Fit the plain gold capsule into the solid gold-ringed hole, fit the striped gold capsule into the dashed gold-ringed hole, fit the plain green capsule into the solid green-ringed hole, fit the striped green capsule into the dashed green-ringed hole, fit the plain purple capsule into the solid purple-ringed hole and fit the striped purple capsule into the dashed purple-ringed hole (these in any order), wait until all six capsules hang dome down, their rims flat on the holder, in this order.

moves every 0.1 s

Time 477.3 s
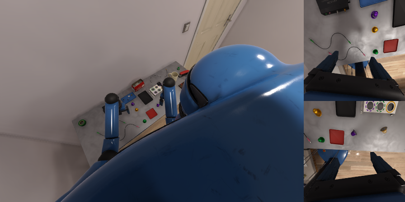C561 R526687353500600502563499578094e532653276 L441688323500600500597500525094e447644244

R500500500500500500460 L500500500500500500460
R492496500501499502460 L493499498502498501460
R479491500504498506460 L483497496506495502460
R464485500506497510500 L469495492510491504500
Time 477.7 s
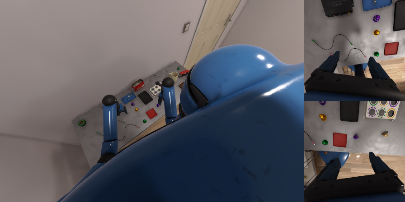C561 R520684353494600506562499579080e532653274 L435687321498600506595500530080e446646241

R451479499508496514464 L455492489514487507464
R445476499509495516500 L447490485516485508500
R443475499509495516500 L445487482517485509500
R443475500509495516500 L446485480516485510500
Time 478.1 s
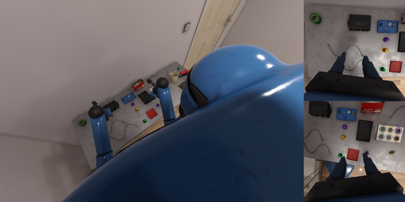C561 R499675353474595516556501583051e533653273 L416683316485596525587501548051e445650227

R443475501510495517500 L447483479516485511500
R444475501510495517500 L449481477515486512500
R444474500509494517500 L450480475514486512500
R444473499509494517500 L451478472514486513500
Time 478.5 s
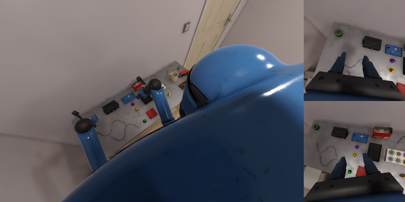C561 R471663353448581526548502588051e533653274 L390674304460582541573501569051e447652214

R444473499510495517500 L452476470514487514500
R446474499509495517500 L456475470513488513500
R449476499508495516500 L460476471511488513500
R460480500507496512500 L469480476509491511500
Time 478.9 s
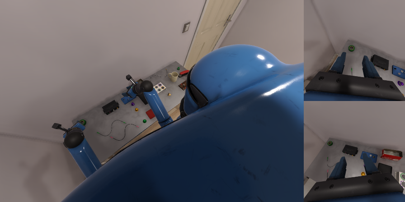C561 R449653352429564531541501591051e532653277 L372664291438564546559500581051e452653204

R472486500505498509500 L479485483506494508500
R484492500503499506500 L488491490503496505500
hold
R499499500
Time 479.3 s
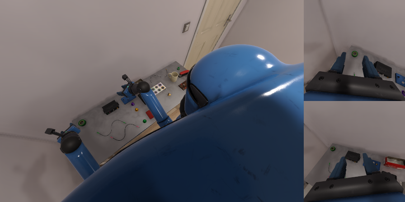C561 R443650352425558533540500592051e531653278 L367660287432558545556500583051e454652202

hold
hold
B500498500
B499494500
B499488500
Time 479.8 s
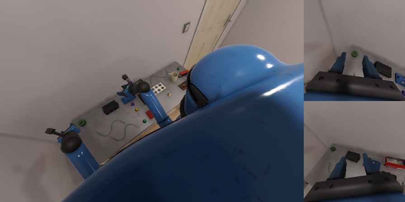C561 R443650352425558533540500592051e532653278 L368661288433558545556500583051e455652202

B498482500
B498477500
B497471500
B497466500
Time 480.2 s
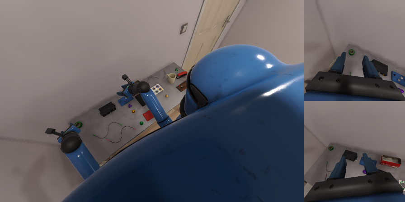C561 R443650352425558533540500592051e532653278 L367661288432558545556500583051e454652202

B496461500
B495458500
B495454500
B495451500
